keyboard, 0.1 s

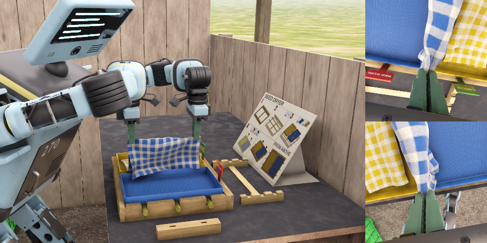R -167 408 1196, 0 100 7, 23 6 -97, 2. L 48 411 1246, -1 100 6, -23 -6 97, 2. Base. Camera 600, 0 28 96, 100 -1 0

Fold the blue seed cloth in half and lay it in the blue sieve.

R> d2 f7 s10 i1 x2 L> d2 f7 s10 i1 x2
